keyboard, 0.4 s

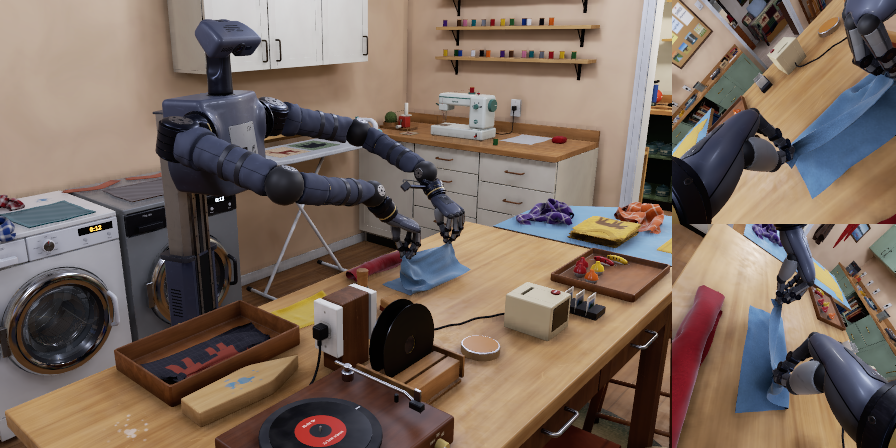R 188 635 1727, 3 100 1, 94 -3 35, 0, tips 16 41 125, 22 48 125, 8 51 127, -13 47 122, -28 49 109. L 332 638 1852, 5 100 -7, -57 8 82, 0, tips 14 -41 125, 22 -46 124, 9 -52 127, -12 -47 122, -28 -49 110. Base. Camera 734, -1 30 95, 100 2 0

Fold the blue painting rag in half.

R> d22 r7 s23 q1 j1 L> d22 r7 s25 i1 q2 j1
